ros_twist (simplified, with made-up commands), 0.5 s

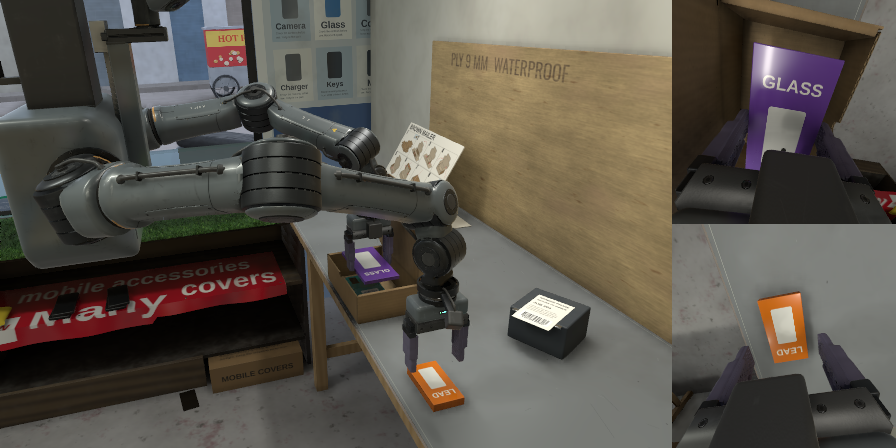R 573 -365 71, 0 0 -100, 100 2 0, 82. L 579 -2 91, 0 0 -100, -100 -2 0, 83. Base. Camera 211 -1048 637, 25 89 -37, 96 -28 -3

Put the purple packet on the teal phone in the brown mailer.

right_twist: {linear: {x: 0.007, y: -0.002, z: -0.099}, angular: {x: 0.01, y: 0.01, z: 0.00}}
right_gripper: {position: 0.082}
left_twist: {linear: {x: 0.000, y: 0.000, z: -0.115}, angular: {x: 0.01, y: 0.01, z: 0.00}}
left_gripper: {position: 0.079}
cmd_vel: {linear: {x: 0.000, y: 0.000}, angular: {z: 0.000}}
